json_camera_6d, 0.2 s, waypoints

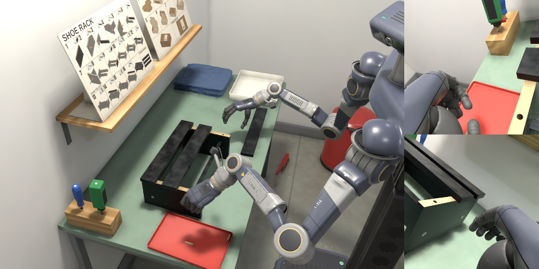R 148 -51 1630, -38 83 41, -92 -27 -30, 73, tips 15 3 125, 21 91 126, 4 91 126, -12 91 121, -27 91 109. L -29 247 1233, -19 66 73, 88 -21 42, 7, tips 17 -32 106, 18 -63 108, 6 -44 74, -9 -41 66, -21 -40 59. Base. Camera 1093, 0 -79 -62
{"right": {"position": [0.148, -0.051, 1.630], "rotation": [0.137, 0.493, -0.859, -0.916, -0.268, -0.299], "gripper": 0.073, "thumb": [0.015, 0.003, 0.125], "index": [0.021, 0.091, 0.126], "middle": [0.004, 0.091, 0.126], "ring": [-0.012, 0.091, 0.121], "little": [-0.027, 0.091, 0.109]}, "left": {"position": [-0.029, 0.247, 1.233], "rotation": [-0.429, -0.722, 0.542, 0.884, -0.213, 0.417], "gripper": 0.007, "thumb": [0.017, -0.032, 0.106], "index": [0.018, -0.063, 0.108], "middle": [0.006, -0.044, 0.074], "ring": [-0.009, -0.041, 0.066], "little": [-0.021, -0.040, 0.059]}, "base": [0.000, 0.000, 0.000]}

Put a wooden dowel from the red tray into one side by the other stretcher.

{"right": {"position": [0.147, -0.052, 1.645], "rotation": [0.210, 0.488, -0.847, -0.884, -0.276, -0.378], "gripper": 0.072, "thumb": [0.015, 0.003, 0.125], "index": [0.021, 0.091, 0.125], "middle": [0.004, 0.090, 0.126], "ring": [-0.012, 0.091, 0.121], "little": [-0.028, 0.093, 0.108]}, "left": {"position": [-0.032, 0.258, 1.226], "rotation": [-0.557, -0.697, 0.452, 0.800, -0.303, 0.518], "gripper": 0.007, "thumb": [0.017, -0.031, 0.106], "index": [0.017, -0.063, 0.108], "middle": [0.006, -0.044, 0.074], "ring": [-0.009, -0.041, 0.066], "little": [-0.021, -0.040, 0.059]}, "base": [0.000, 0.000, 0.000]}
